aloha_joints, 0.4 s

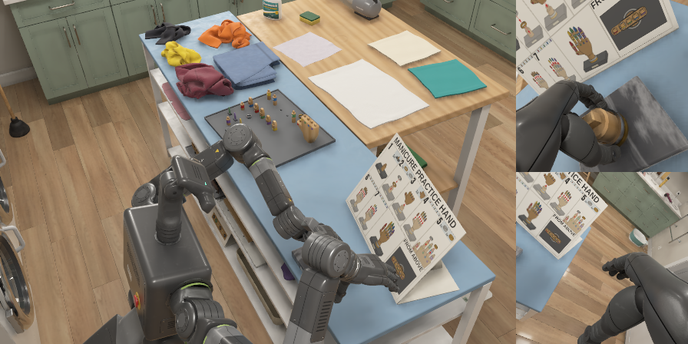R joints 156 69 -85 94 -83 109 -154, 412 -401 322, 0 0 -100, 100 0 0, 96, tips 15 -12 123, 21 106 124, 4 106 125, -13 107 122, -28 104 102. L joints 128 -1 -100 96 77 -83 100, 489 -111 54, 0 1 -100, -100 -3 0, 58, tips 16 -9 125, 24 -82 125, 6 -82 125, -10 -42 57, -22 -41 52. Torso joints 144. Base. Camera -13 -940 1296, 26 69 -68, 92 -40 -5
[2.236, -0.012, -1.751, 1.672, 1.346, -1.440, 1.741, 0.60, 0.016, -0.009, 0.125, 0.024, -0.082, 0.125, 0.006, -0.082, 0.125, -0.010, -0.042, 0.057, -0.022, -0.041, 0.052, 2.717, 1.202, -1.485, 1.634, -1.445, 1.906, -2.685, 1.00, 0.015, -0.012, 0.123, 0.021, 0.106, 0.124, 0.004, 0.106, 0.125, -0.013, 0.107, 0.122, -0.028, 0.104, 0.102, 0.144, 0.000, 0.000, 0.000]

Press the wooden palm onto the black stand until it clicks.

[2.305, 0.004, -1.675, 1.619, 1.427, -1.495, 1.651, 0.69, 0.015, -0.007, 0.125, 0.024, -0.086, 0.125, 0.006, -0.086, 0.125, -0.010, -0.040, 0.064, -0.021, -0.040, 0.058, 2.717, 1.202, -1.485, 1.636, -1.445, 1.906, -2.684, 1.00, 0.015, -0.012, 0.123, 0.021, 0.106, 0.124, 0.004, 0.106, 0.125, -0.013, 0.107, 0.122, -0.028, 0.104, 0.102, 0.144, 0.000, 0.000, 0.000]
